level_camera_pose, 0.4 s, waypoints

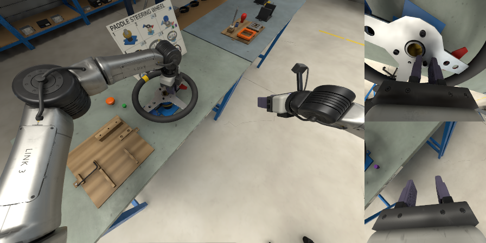R 329 382 284, -13 76 63, 98 0 21, 44. L -50 449 403, 0 100 0, 41 0 91, 18. Base. Head 0 63. Camera 565, 0 89 45, 100 0 0
R582596321487576563598500521044 L488612351500600500541500591018 B500500500 E500500

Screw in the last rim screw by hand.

R582596321487576563598500520044 L488612351500600500468500595000 E498500
